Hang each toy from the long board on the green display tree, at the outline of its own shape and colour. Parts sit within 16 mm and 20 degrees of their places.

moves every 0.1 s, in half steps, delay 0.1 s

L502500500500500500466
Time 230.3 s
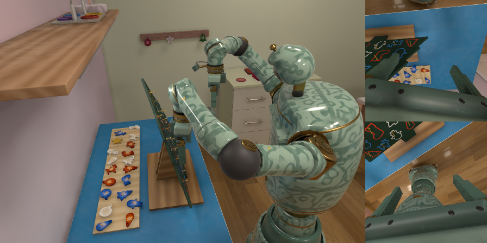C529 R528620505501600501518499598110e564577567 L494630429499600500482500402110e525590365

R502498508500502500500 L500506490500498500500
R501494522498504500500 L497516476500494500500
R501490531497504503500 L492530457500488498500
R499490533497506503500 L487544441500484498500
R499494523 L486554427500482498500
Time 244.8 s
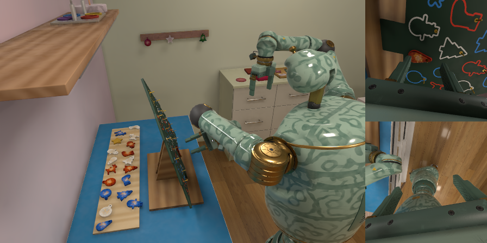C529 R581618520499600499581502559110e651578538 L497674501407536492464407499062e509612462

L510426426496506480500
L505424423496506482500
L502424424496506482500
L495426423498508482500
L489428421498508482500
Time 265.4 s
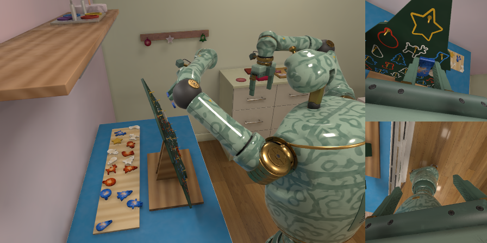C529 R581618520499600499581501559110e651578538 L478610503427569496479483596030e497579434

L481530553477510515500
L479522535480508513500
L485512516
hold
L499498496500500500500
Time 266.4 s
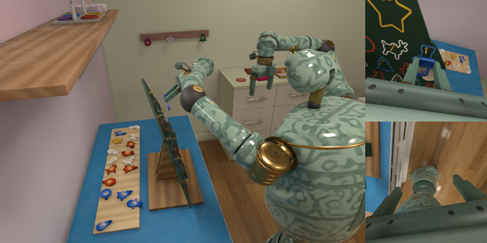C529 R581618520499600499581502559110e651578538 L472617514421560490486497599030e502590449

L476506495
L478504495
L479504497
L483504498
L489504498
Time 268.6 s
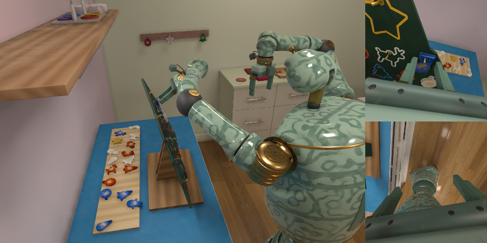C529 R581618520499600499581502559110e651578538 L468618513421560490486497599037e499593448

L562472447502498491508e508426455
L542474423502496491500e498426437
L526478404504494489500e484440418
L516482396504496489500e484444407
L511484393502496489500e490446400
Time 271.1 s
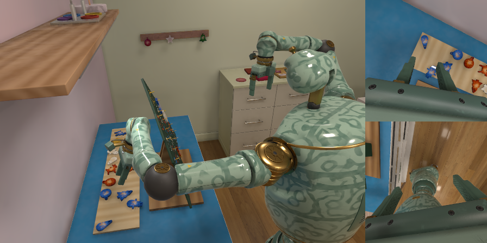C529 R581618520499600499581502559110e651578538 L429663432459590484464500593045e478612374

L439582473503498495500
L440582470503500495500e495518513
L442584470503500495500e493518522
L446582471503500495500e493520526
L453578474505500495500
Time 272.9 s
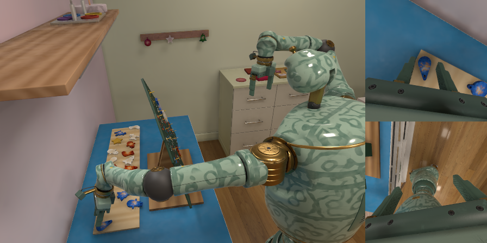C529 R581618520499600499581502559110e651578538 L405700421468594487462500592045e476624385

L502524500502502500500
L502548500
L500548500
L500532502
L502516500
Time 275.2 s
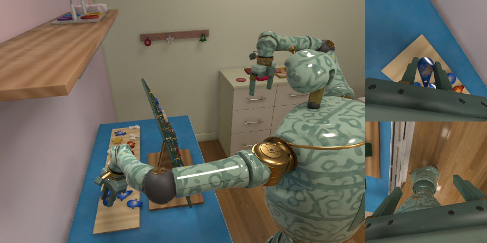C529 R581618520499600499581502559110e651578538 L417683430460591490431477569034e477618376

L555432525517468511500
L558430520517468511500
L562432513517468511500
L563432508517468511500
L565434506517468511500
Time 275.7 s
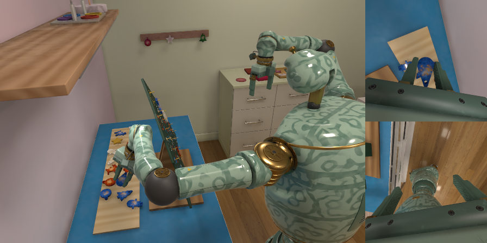C529 R581618520499600499581502559110e651578538 L432665435452588491418460541034e479614371

Re500500500 L566436502519468510500e506478490
L567438497519468510500
L569442495519468510500
L569446497519470510500
L569448499521470512500
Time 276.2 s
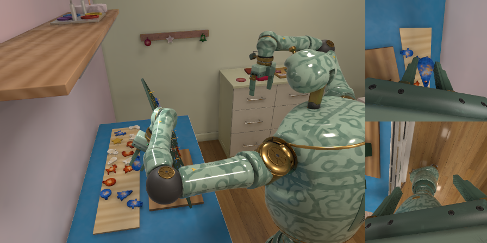C529 R581618519499600499581502559110e651578538 L449648435445583492416446507034e481610368

L569450499521470512500
L568456503521472510500
L570462511521472510500
L567468518521472512500
L567474524523472511500
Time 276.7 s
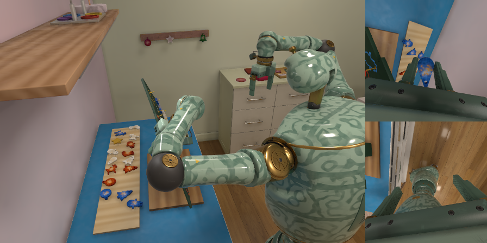C529 R581618519499600499581501559110e651578538 L468635436438578493426439474034e482600371

L565484535523472511500
L561490544523474511500
L558500557525474511500
L552510568525474511500
L544520580525474511500
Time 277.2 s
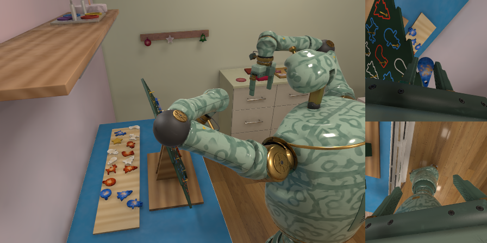C529 R581618519499600499581501559110e651578538 L485631447430572493444440443034e487578389

L538530590525476511500
L529538596525478509500e534492626
L522542598523480509500e531512620
L514546599520480508500
L508548599520482508500
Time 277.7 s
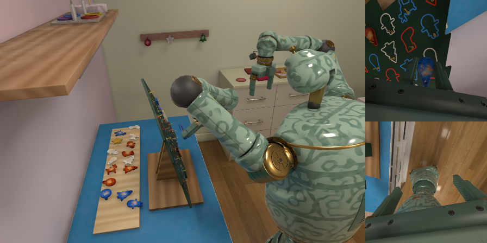C529 R581618520499600499581501559110e651578538 L494639471425565492466450420034e497571423

L503550598520482508500
L499554597518482506500
L495554595518480506500e529564584
L490554594520478508500e529572577
L484552585520478508500
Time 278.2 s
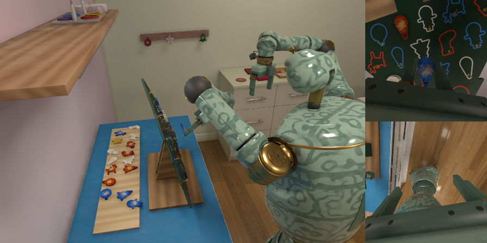C529 R581618520499600499581501559110e651578538 L494653497422562487486463408034e507583449

L482550576520480508500
L482540557518482506500
L484528538515486505500
L490516519509492504500
L497506507
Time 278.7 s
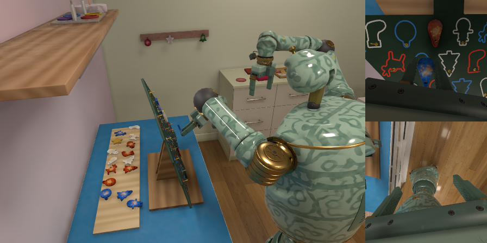C529 R581618520499600499581502559110e651578538 L489664514421559482506478403034e514599462

hold
hold
L485506497
L472510496
L470508494
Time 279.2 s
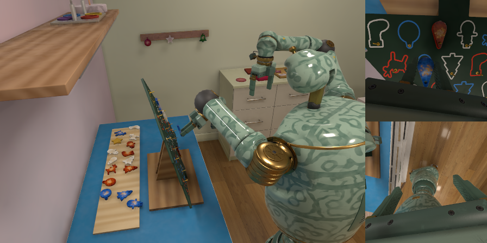C529 R581618520499600499581502559110e651578538 L488665515421558482507479402034e515601463

L476506495
L478506495
L479506497
L483504498
L491504498502500500500
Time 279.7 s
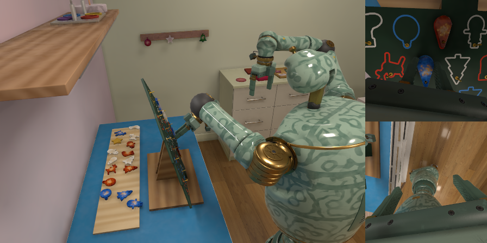C529 R581618520499600499581502559110e651578538 L481667514421558482507479402034e511603461

hold
L500500498
hold
hold
L500498500500500500510
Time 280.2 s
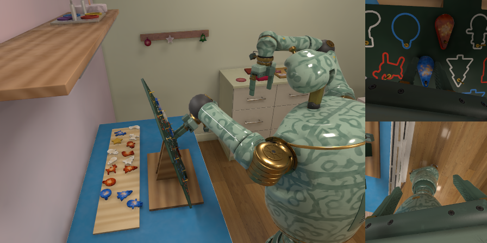C529 R581618520499600499581502559110e651578538 L479668514421559482507480402034e510603461

L500498500500500500507
hold
hold
L504498499
L519494502
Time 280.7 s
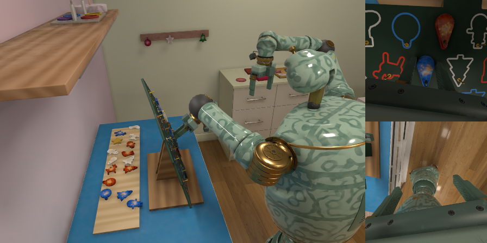C529 R581618520499600499581502559110e651578538 L479668514421559482507480402041e510603461

L537486500500500498500
L554474484496502491500
L562464464494506483540
L547460436495506479500
L528460414493506477500
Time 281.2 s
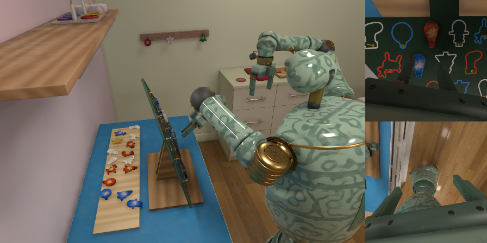C529 R581618520499600499581502559110e651578538 L491662509426565483502477403060e511596459

L515460402493508477500e444442416
L508458398493508477500e444448406
L505458394493506479500e449454399
L505458394493506479500e454462393
L501462393493508479500e457474389
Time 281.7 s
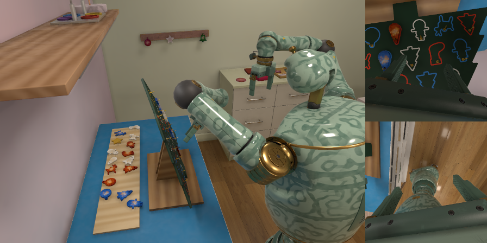C529 R581618520499600499581502559110e651578538 L495651483439577485489473404081e498580436

L497464394493508479500e461484382
L495464393493508479500e464498377
L491466393493510479500
L482470393493512477500
L474476393492512475500
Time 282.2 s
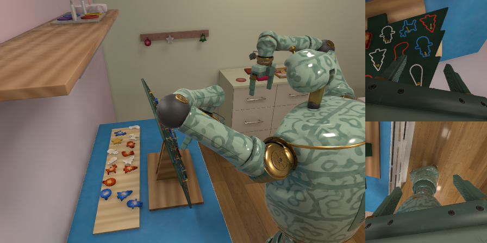C529 R581618520499600499581502559110e651578538 L493642455453587486474472408081e487577403

L461482400492512475500e481572367
L449492409492512475500e483598385
L430506425495512477500e492598408
L414520443497510476500e497588433
L406534465498508480500
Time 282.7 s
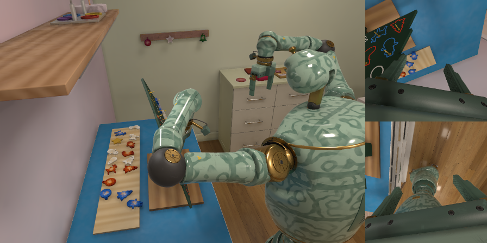C529 R581618519498600499581502559110e651578538 L479640432473595487457476413081e483598370

L404546484498508484500
L407556506499506486500
L413564521502504489500
L419570532504504491500
L427574539505504493500
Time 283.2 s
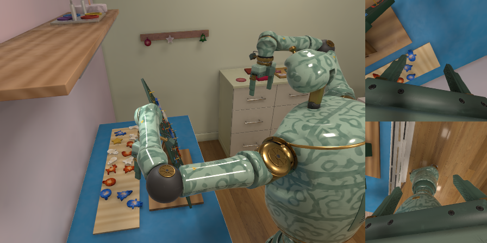C529 R581618520499600499581502559110e651578538 L455654432487598488449483416081e481609368

L432576546505504495500
L438578551505502495500
L442580554507502496500
L444582553507504496500e487520570
L449582554507504496500
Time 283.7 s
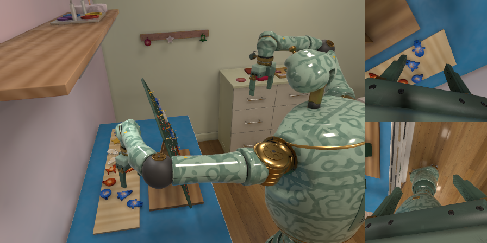C529 R581618520499600499581502559110e651578538 L438675446494600492446491416081e476612384

L451584556507504496500
L458582552507504496500
L465576545507504496500
L473562535508502498500
L480546523506502499500
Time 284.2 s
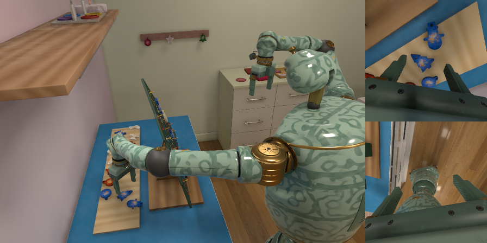C529 R581618520499600499581502559110e651578538 L427696459500600498443499418081e475623407

L490524510
L497508503
hold
hold
L500526498500500502500
L500550498
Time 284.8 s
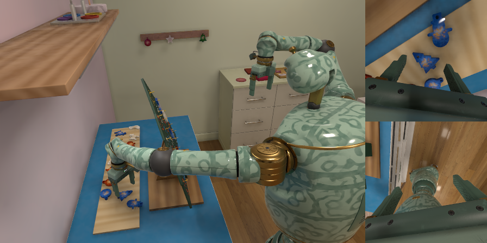C529 R581618520499600499581502559110e651578538 L425701462500600500442500419081e477628414

L500550498500500502500
L500534500
L500516500
L502506500500500500460
L500502500500500500460
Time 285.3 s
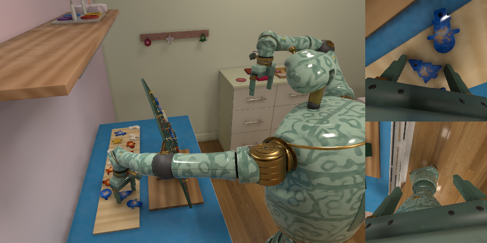C529 R581618520499600499581502559110e651578538 L425711462499600501442500418081e478634417

L500502500500500500460
L502502500500500500490
L502502500500500500490
L502502498500502500490
hold
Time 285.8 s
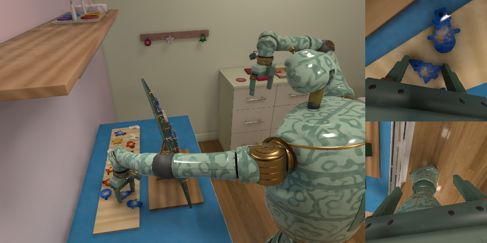C529 R581618520499600499581502559110e651578538 L425711462499600500442500418070e478634417

L500502500500500500500
hold
hold
L502488498
L502470498500502502500
